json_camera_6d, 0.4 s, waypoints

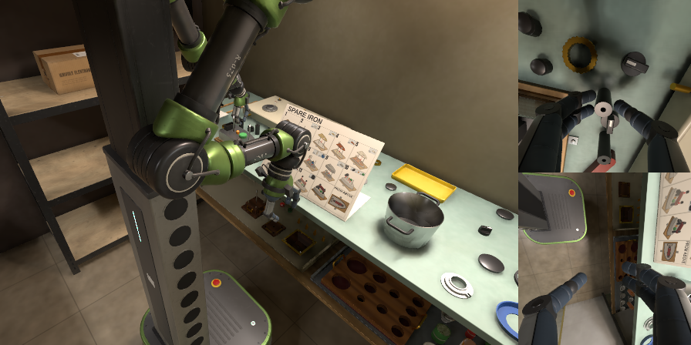R 69 107 902, 18 65 74, 68 -62 38, 49, tips 0 -34 146, 12 32 147, -12 32 147. L -91 -268 1611, -4 82 56, 62 -42 66, 26, tips 0 22 145, 12 -20 147, -12 -21 146. Base. Camera 775, 4 -81 -59
{"right": {"position": [0.069, 0.107, 0.902], "rotation": [-0.708, -0.437, 0.555, 0.684, -0.619, 0.385], "gripper": 0.049, "thumb": [0.000, -0.034, 0.146], "index": [0.012, 0.032, 0.147], "middle": [-0.012, 0.032, 0.147]}, "left": {"position": [-0.091, -0.268, 1.611], "rotation": [-0.786, -0.376, 0.490, 0.617, -0.423, 0.664], "gripper": 0.026, "thumb": [0.000, 0.022, 0.145], "index": [0.012, -0.020, 0.147], "middle": [-0.012, -0.021, 0.146]}, "base": [0.000, 0.000, 0.000]}

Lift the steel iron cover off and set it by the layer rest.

{"right": {"position": [0.070, 0.106, 0.902], "rotation": [-0.708, -0.438, 0.554, 0.684, -0.620, 0.384], "gripper": 0.050, "thumb": [0.000, -0.034, 0.146], "index": [0.012, 0.033, 0.147], "middle": [-0.012, 0.033, 0.147]}, "left": {"position": [-0.091, -0.272, 1.608], "rotation": [-0.786, -0.376, 0.490, 0.617, -0.423, 0.664], "gripper": 0.034, "thumb": [0.000, 0.026, 0.146], "index": [0.012, -0.026, 0.147], "middle": [-0.012, -0.025, 0.146]}, "base": [0.000, 0.000, 0.000]}
